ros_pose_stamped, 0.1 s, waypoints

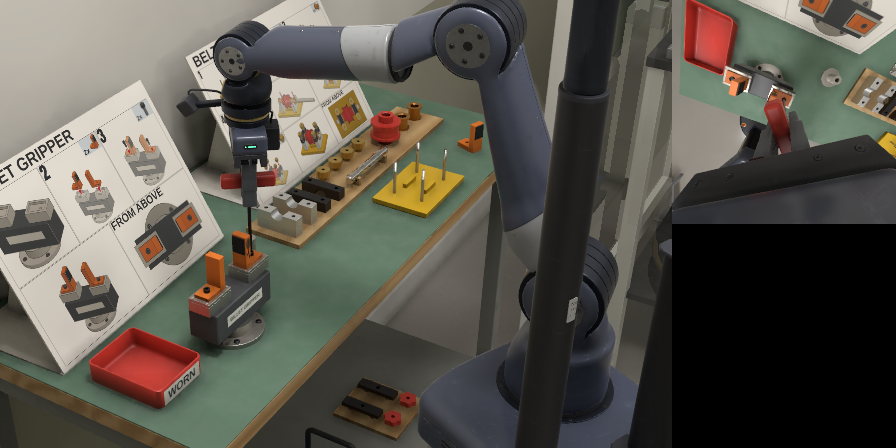R 462 260 1112, 0 1 -100, 91 -42 -1, 17. Base. Camera -770 936 1934, 70 -47 -53, -56 -83 1
pose: {position: {x: 0.4619, y: 0.2598, z: 1.1117}, orientation: {x: -0.844, y: -0.536, z: -0.003, w: 0.006}}
gripper: {position: 0.0171}
base: {forward: 0.0000, left: 0.0000, turn_left: 0.000}

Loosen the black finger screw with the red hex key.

pose: {position: {x: 0.4619, y: 0.2598, z: 1.1077}, orientation: {x: -0.889, y: -0.457, z: -0.003, w: 0.006}}
gripper: {position: 0.0001}
base: {forward: 0.0009, left: 0.0002, turn_left: 0.000}
